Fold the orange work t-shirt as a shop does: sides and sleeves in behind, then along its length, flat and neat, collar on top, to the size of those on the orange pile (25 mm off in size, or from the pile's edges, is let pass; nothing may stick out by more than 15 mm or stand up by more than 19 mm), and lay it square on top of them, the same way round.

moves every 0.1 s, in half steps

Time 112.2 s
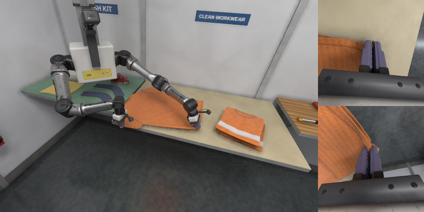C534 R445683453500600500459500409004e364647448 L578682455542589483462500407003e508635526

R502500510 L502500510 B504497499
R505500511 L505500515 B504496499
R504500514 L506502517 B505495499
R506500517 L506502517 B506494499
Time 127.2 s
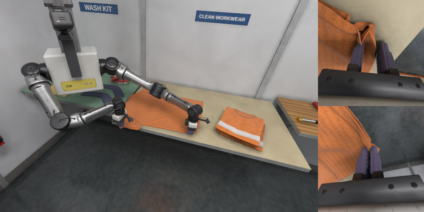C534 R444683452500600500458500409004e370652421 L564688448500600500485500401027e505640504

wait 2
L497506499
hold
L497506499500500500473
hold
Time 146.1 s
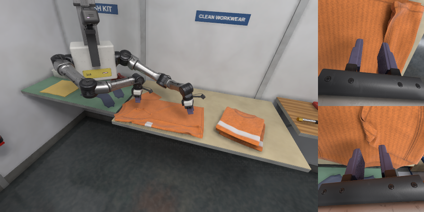C534 R468665505500600500494500400030e396619466 L565663478532594492475500403030e518641553

R498468439500510500500 L449472591504500514500
R500466438500510500500 L449470591504500514500
R499468441500512500500 L449470591505500515500e520462601
R500468443500510500500 L449472591505500515500e524432610
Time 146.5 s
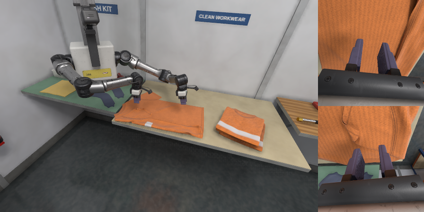C534 R468658492500600500485500401030e393615461 L554657497523597494475500403030e521638574

R500470443500510500500 L454472587504498514500e516428603
R500472447500510500500 L456476582504498514500
R499474450500508500500 L457478575501500513500
R500476456500508500500 L463480568501500513500
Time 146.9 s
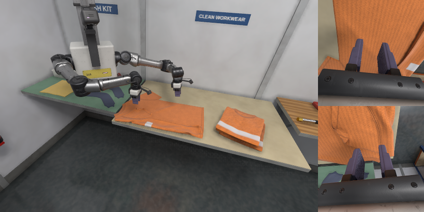C534 R468651480500600500479500402030e390612457 L544651515514599496475500403030e523622596

R500480462500508500500 L469480558502500510500
R502484471 L474482545502500508500e489342547
R501490482500502500500 L483488525e488394526
L496496511e493464510
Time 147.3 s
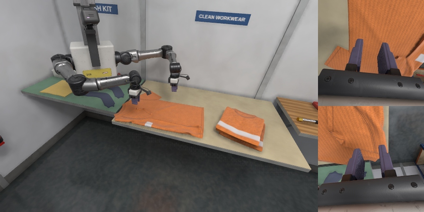C534 R468648474500600501475501403030e388610456 L539648525510600497475500403030e521595606

L498502501501500502500e499494503
hold
hold
hold
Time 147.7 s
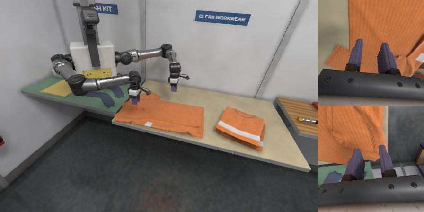C534 R468648474500600501475501403030e388610456 L538648525509600498475500403030e521594606

hold
hold
R497500499 B500500501
R497500499500502500500 L500500496 B501500502
R497500497 L499500494500502500500 B501499503
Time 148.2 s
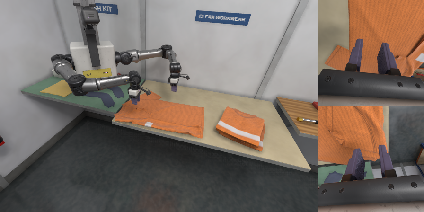C534 R468648474500600501474501403030e389610456 L539648525509600498475500403030e521595606

L499500494 B501499504
R494500496500502500500 L497502493500502500500 B501499505
R494500496 L498500490500502500500 B501499505
R491500495500504500500 L498500490500502500500 B502499506
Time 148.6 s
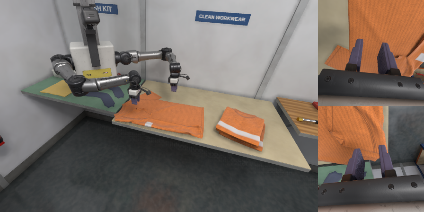C534 R468648474500600501475501403030e389610454 L538648525509600498475500403030e521601607

R493500494 L499500487500504500500 B502498508
R493500494500504500500 L498500486500504500500e503570483 B502498509
R489500494 L496500486e503570477 B502498509
R490500493500504500500 L498502486500504500500 B502498510
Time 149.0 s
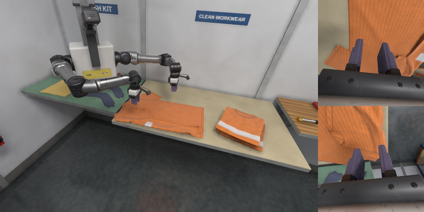C534 R468648474500600501475501403030e389610452 L538648525509600497475500403030e520614606

R490500492498504501500e490496492 L496500482 B503498511
R490500492500504500500e489494490 L497500479500504500500 B503497512
R488500492500506500500 L496500478500506500500 B503497513
R485500491500506500500 L494502478502506499500 B504497514
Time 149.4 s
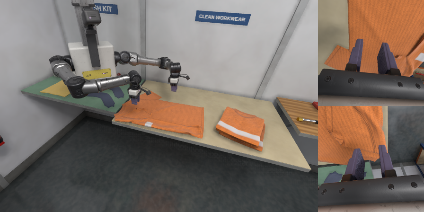C534 R468648474500600500474500403030e390609449 L538648525509600497475500403030e519622604

R487500491500506500500 L496500478502506499500 B504497514
R487500491500506500500 L497498475500506500500 B503496515
R484500490500506500500 L496500473500506500500 B503496516
R481500491500506500500 L495502474500506500500 B504496517
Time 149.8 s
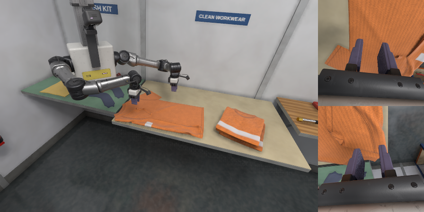C534 R468648474500600500475500403030e392610445 L538648525509600498475500403030e517627602

R486500489500508500500 L497500470500508500500 B504496517
R485500487500508500500 L497500469500508500500 B504496518
R483500486500508500500 L495502469500506500500 B504496519
R481500487500506500500 L495500469500508500500 B504495520
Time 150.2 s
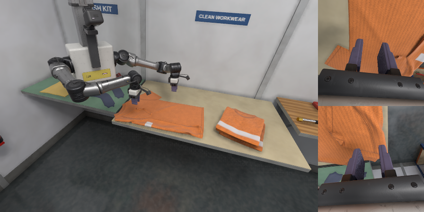C534 R468648474501600500474500403030e394610440 L538648525508600498475500403030e515632600

R482500489500506500500 L496500467500508500500 B504495520
R483500486500508500500 L495500465500508500500 B504495520
R483500486500510500500 L497500464500508500500 B504495521
R480500485500510500500 L497500464500508500500 B504494522
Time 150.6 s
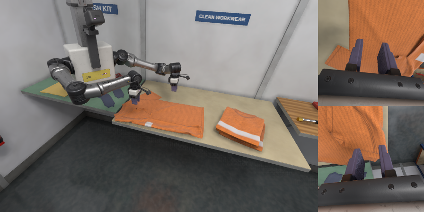C534 R468648474501600500474500403030e396611436 L538648525508600498475500403030e512634598

R480500485500508500500 L497500464500508500500 B504494522
R480500485501508502500 L494500463500510500500 B505494522
R484500483501508502500 L498500461500510500500 B504494523
R484500483500510500500 L497500460500510500500 B504494524
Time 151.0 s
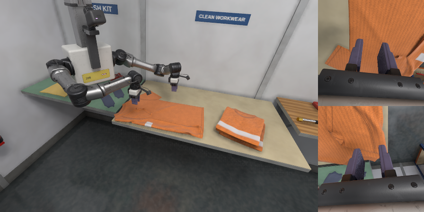C534 R468648474500600500475500403030e399612431 L539648525508600498475500403030e509636596

R480500485500510500500 L495502460500508500500 B504494524
R480500485500510500500 L497500460500508500500 B504494524
R480500481500510500500 L496500458500510500500 B504494524
R481500482500510500500e481498482 L498498457499510498500 B503493524
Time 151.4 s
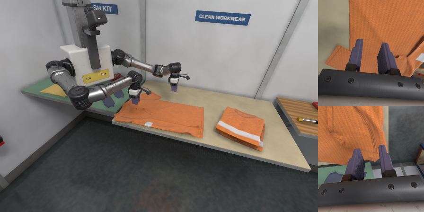C534 R468648474500600500475500403030e403612426 L538648525508600498475500403030e506638594

R480500481500510500500e480492481 L499500459500510500500 B503493524
R478502481500508500500e480496481 L496502458500510500500 B504494525
R482500480500510500500e481504482 L499500454500510500500e507496464 B504494525
R485498483500510500500 L502498455500510500500 B503493525
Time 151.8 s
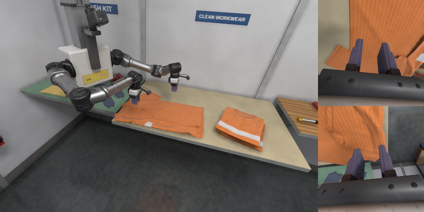C534 R468648474500600500474500403030e407612421 L539648525508600498475500403030e502638593

R483500482500510500500 L498500457500510500500 B502493525
R478502481500510500500 L495502456500510500500 B503493525
R480500481500510500500 L498500457500510500500 B503494525
R486498478500510500500 L502498455499510498500 B502494525
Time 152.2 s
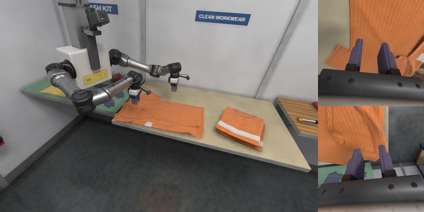C534 R468648474501600500475500403030e411613417 L539648526508600498475500403030e499637591

R484500479500510500500 L500498456499510498500 B502494525
R481502482500508500500 L498502457500510500500 B502493525
R482500480500508500500 L499500454500510500500 B502493524
R484498479500510500500 L501500453500508500500 B502494524
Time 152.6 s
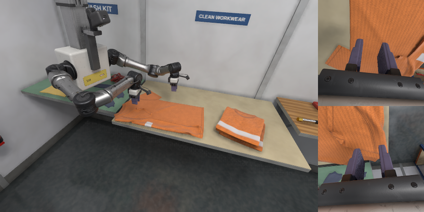C534 R468648474501600500475500403030e415613413 L538648526509600498475500403030e495636590

R486500478500510500500 L502500455500508500500 B502494524
R485500481501510502500 L501500458500510500500 B502494524
R484500479501510502500 L501500458500510500500 B501494524
R484500479500510500500 L500500456500510500500 B501494523
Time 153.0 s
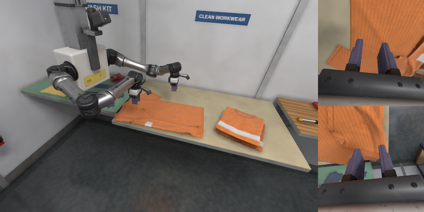C534 R468648474500600500475500403030e419614410 L539648526509600498476500403030e491635588

R485500481500508500500 L501500458500508500500 B501494522
R487500482500508500500 L502498457500508500500 B501495522
R485500481500508500500 L501498458500508500500 B501495522
R487500482500508500500 L502500462500508500500 B501495522
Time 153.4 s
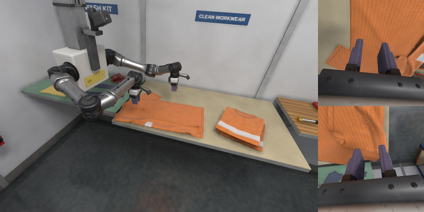C534 R468648475500600500475500403030e423614408 L539648526509600498476500403030e488634586

R487500482500508500500 L500502461500508500500 B501495521
R489500481500508500500 L501500460500508500500 B500495520
R487500482500508500500 L502498462499508498500 B500496520
R487502482500508500500 L501500464500508500500 B501496519
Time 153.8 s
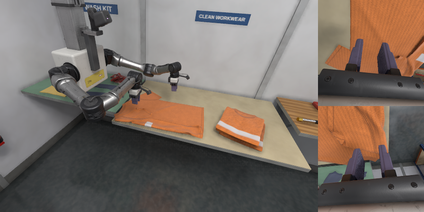C534 R468648475500600500475500403030e427614406 L538648527509600498476500403030e485633584

R490500483500508500500 L502500466500508500500 B500496518
R492498482500506500500e485492483 L501500464500508500500 B500496518
R488500483500506500500 L498502466500506500500 B500496517
R491500484500506500500 L503500468500506500500 B500497516
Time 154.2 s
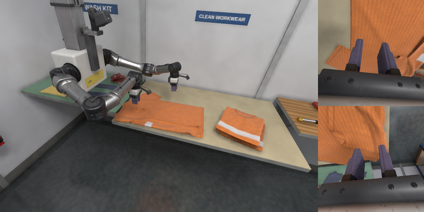C534 R468648475501600500476500403030e430613404 L538648527509600498476500403030e482631583

R491500484500506500500 L502500471500506500500 B500497516
R493500485500506500500 L503500472500506500500 B500497515
R491500484500506500500 L501498473500506500500 B500497514
R491500484500506500500 L503498472500506500500 B500497513
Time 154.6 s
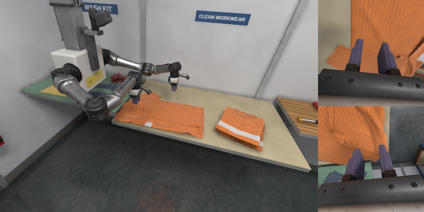C534 R469648475501600500476500403030e432614402 L538648527508600498476500403030e480630581

R492500488500506500500 L502500475499504498500 B500498513
R495500489 L502502475500504500500 B500498512
R493500490500504500500 L502500479500504500500 B500498511
R495500489500504500500 L502500479500504500500 B500498510
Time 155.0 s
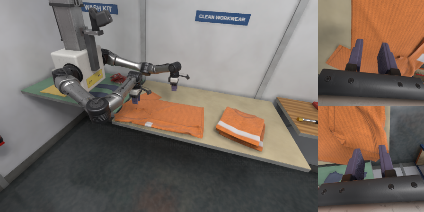C534 R469648475501600500475500403030e435614402 L539648527509600498476500403030e478629580

R496500491500504500500 L501500482500504500500 B500498509
R497500493 L502500486 B499498508
R495500494500502500500 L500500487500502500500 B500499507
R495500494 L499500487500504500500 B500499506
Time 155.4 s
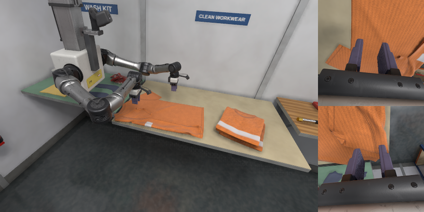C534 R468648475501600500476500403030e436614401 L538648527508600498476500403030e476628579

R499498494500502500500 L503498488 B500499505
R497500495 L500500491 B500499504
R498500496500502500500 L501500493 B500500503
R497500499 L499500498500502500500 B500500503
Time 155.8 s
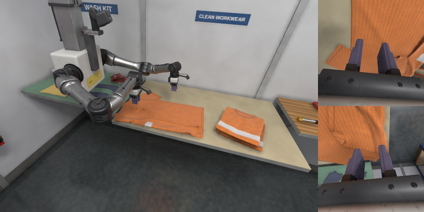C534 R468648475500600500476500403030e437614401 L538648527509600498477500403030e476627579

L502500499
hold
R499500498
L499500498
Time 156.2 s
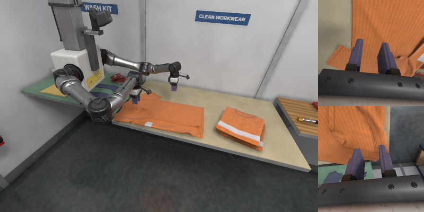C534 R468648475501600500476500403030e437614401 L539648527509600498476500403030e475627579

hold
hold
R511500482 L481508493501498502500e498506510
R526500462 L465516485501496502500e498508519
R535500447 L452524482500494504500e496510526
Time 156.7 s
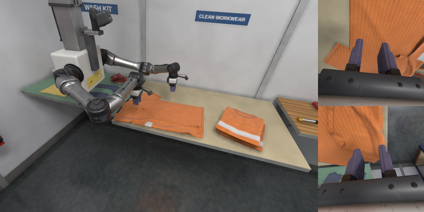C534 R470648473501600500476500403030e435614399 L536649526508600499477500403030e475628581

R539500440 L444526479500494504500e497506528
R544500433500502500500 L439530477501492506500e497502528
R548498427 L433532474501492506500e498498525
R552500421 L428534472501492506500e499496522
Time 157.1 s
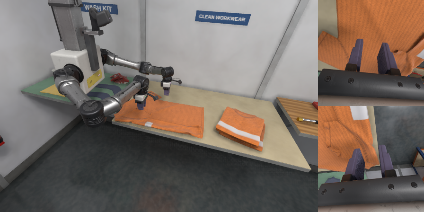C534 R481648457500600501475501403030e430613394 L521656521504600500483500401030e474629587

R554500420 L422536470501492506500e497506512
R554502431 L418538465501490506500e496508506
R557504447 L415540458500488504500e496516495
R557506467498502501500 L415536453499488503500e494528483
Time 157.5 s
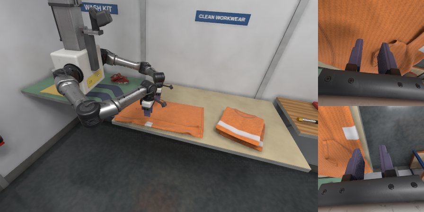C534 R491648443500600501475501403030e429612392 L506663514501600500489501401030e474631588

R555506481 L413536450499488503500e491536476
R553506487 L415538449499488503500
R551506487 L419536449500488500500
R550506488 L423534452500488500500
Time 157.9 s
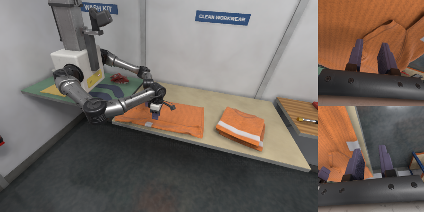C534 R505649438499600500474500403030e435612398 L485673502500600500500500400030e472639581

R547504492 L429534456500490500500
R540504497 L443538462500494500500
R534502502 L457544469500496500500
R527500505 L469546475
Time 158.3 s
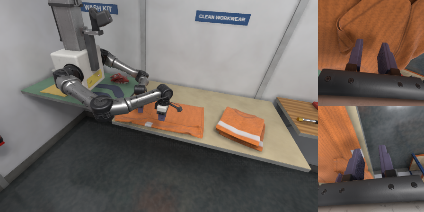C534 R514650437499600500474500403030e440612404 L472681493501600500506500400030e468646574

R521500508 L476542482
R515502509 L487526501
R508502512 L496510520
R506502513 L500502533
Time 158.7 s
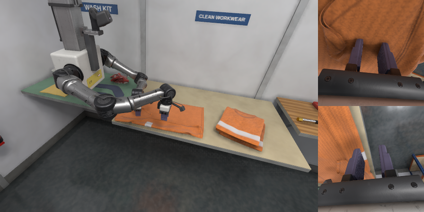C534 R517650439500600500474500403030e442611407 L469687493501600500506500400030e466650574

R507502515 L501500535
R508504516 L500500533
R506504517 L500500533
R506504517 L500500533e501494535
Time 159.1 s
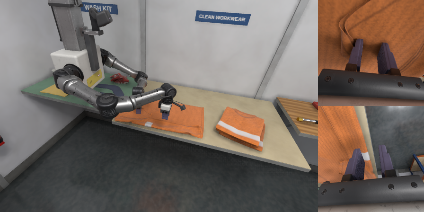C534 R519651442500600500474500403030e444612410 L469687500501600500506500400030e466651581

R508504518 L500500533
R509504520 L500500533
R508504523 L500500533
R508504523 L500500533
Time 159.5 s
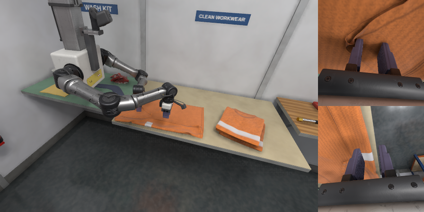C534 R520652447500600500474500403030e446612413 L469687508501600500506500400030e466650589

R510504522 L500500533
R510504522 L500500533
R509504524 L500500533
R509504524 L498500534
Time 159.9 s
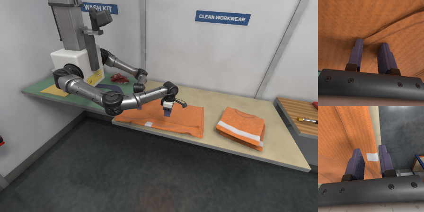C534 R522653451500600500474500403030e448613418 L469687514501600500506500400030e464650596

R510504522 L498500534
R510504522 L500500533
R509504520e508496516 L499498531
R507504521e510494517 L501488530500506500500
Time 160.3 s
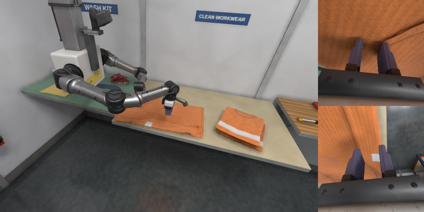C534 R524654456500600500474500403030e451613422 L468687521501600500506500400030e463649603

R507504521 L504476529500512500500
R508502518 L511462533501518502500
R508502516 L512452536501524502500
R508502516 L514450535500528500500
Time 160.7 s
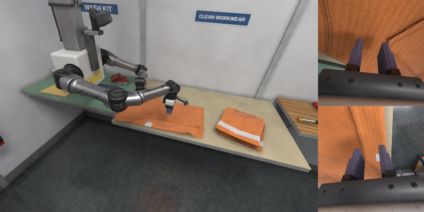C534 R526655461500600500474500403030e452612426 L470679529500600500492500400030e463643610

R507504515 L513456534500528500500e504460533
R506504513 L511468528500522500500
R505502511 L507480521500514500500
L504490509
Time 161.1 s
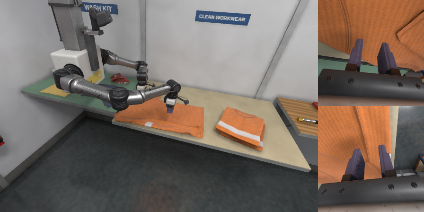C534 R527655464500600500474500403030e454612429 L472672536500600500476500403030e464637616

L501498502500502500500
L500500500
hold
hold
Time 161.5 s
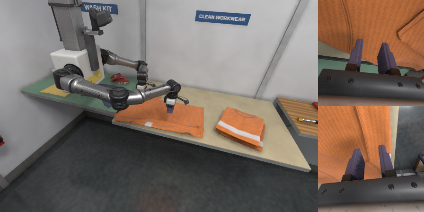C534 R527655463500600500474500403030e454612429 L473671536500600500475500403030e463637617

R499500498 L502500499
R497500495 L500500496 B500500502
R497500493 L499500494500502500500 B500500503
R496500491500502500500 L500500496 B500500504
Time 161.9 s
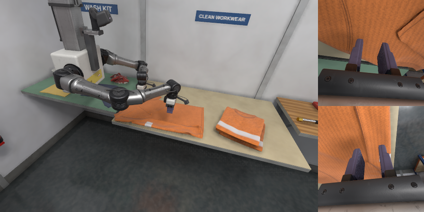C534 R527655463500600500475500403030e454613428 L473671536500600500475500403030e463637616

R497500488 L501500493500502500500 B500500505
R496500486500502500500 L502500490500502500500 B500500506
R494500483500504500500 L503500488500504500500 B500500507
R493500479 L500500487 B500500509
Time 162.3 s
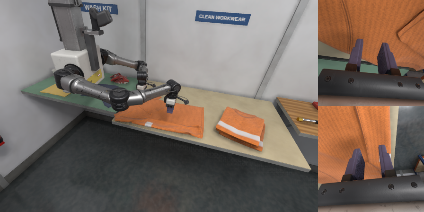C534 R527655463500600500474500403030e454613427 L473671536500600500474500403030e462637616

R492500477500504500500 L500500485500504500500 B500500510
R490500478500504500500 L501500484500504500500 B500500511
R490500474500504500500 L503500483500504500500 B500500512
R488502470500506500500 L502500481500506500500 B500500513
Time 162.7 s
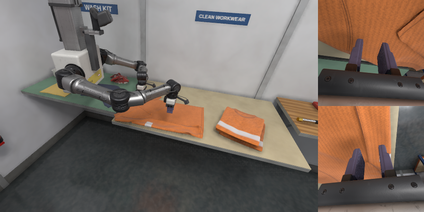C534 R527655463500600500475500403030e455613425 L473671536500600500475500403030e461637616

R488502468500506500500 L503500479500506500500 B500500513
R487500466500506500500 L503502477500506500500 B500500514
R486500465500506500500 L503502477500506500500 B500500516
R486500465500506500500e486498469 L503500477500506500500 B500500517
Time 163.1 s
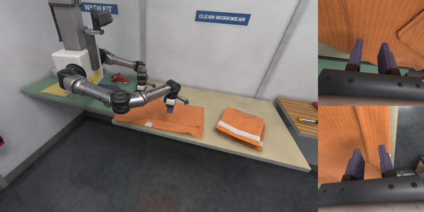C534 R527655463500600500475500403030e457614422 L473672536500600500475500403030e459638615

R487500462500508500500e482492464 L504500474500506500500 B500500517
R485498458500508500500e482498464 L503500472500508500500 B500500518
R484500455500508500500e481500463 L504500470500508500500 B500500519
R482500456500508500500e481498463 L504498470500508500500 B500500520
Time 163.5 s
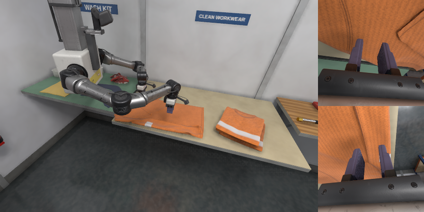C534 R527655463500600500474500403030e458613419 L473672536500600500475500403030e456638615

R482500456500508500500e478502462 L504500470500508500500 B500500520
R483500453500508500500 L504500470500508500500 B500500521
R482502451501508502500 L503500468500508500500 B500500522
R479500450501508502500 L502500466500510500500 B500500522
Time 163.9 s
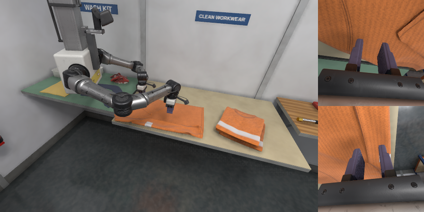C534 R527655463500600500475500403030e460614417 L473671536500600500475500403030e453638614

R481500449500508500500 L504500465500510500500 B500500522
R480500447500510500500 L504500465500510500500 B500500523
R480500447500510500500 L504500465500508500500 B500500524
R478500448500510500500 L504500465500508500500 B500500524
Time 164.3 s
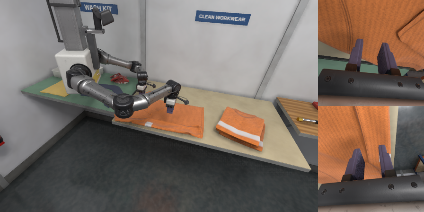C534 R527655463500600500475500403030e462614414 L473672536500600500475500403030e449638613

R478500446500510500500 L503500463499510498500 B500500524
R479500444500510500500 L505500463499510498500 B500500525
R479500444500510500500 L505500463500510500500 B500500525
R479500446500510500500e470494459 L503500463500510500500 B500500525
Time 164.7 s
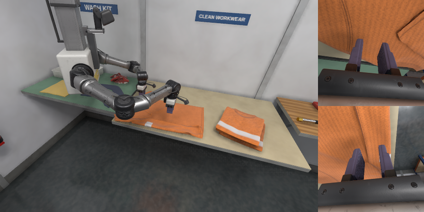C534 R527655463500600500474500403030e464614412 L473672536500600500475500403030e445637612

R479500446500510500500e470488459 L503500463500510500500 B500500525
R479500444500510500500e467492458 L503500463500510500500 B500500525
R477500445500510500500 L505500463500510500500 B500500524
R477500445500510500500 L505500463500510500500 B500500524
